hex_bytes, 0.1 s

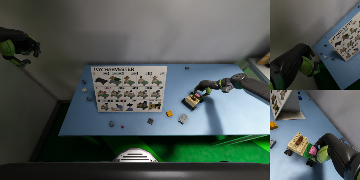R 424 603 400, -15 98 -13, -63 1 78, 16, tips 16 24 124, 15 65 126, 7 45 63, -10 43 56, -22 42 51. L -359 249 307, 1 100 -1, -17 -1 -98, 12, tips 17 -28 106, 17 -66 107, 6 -44 74, -10 -40 66, -21 -39 59. Base. Head 0 54. Camera 1417, 0 81 59, 100 0 0

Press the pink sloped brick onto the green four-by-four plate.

7F8801811808808801FDE800800800800800800800800800800800800800800800800800800800800800DFF800800800800800800800800800800800800800800800800800800800800
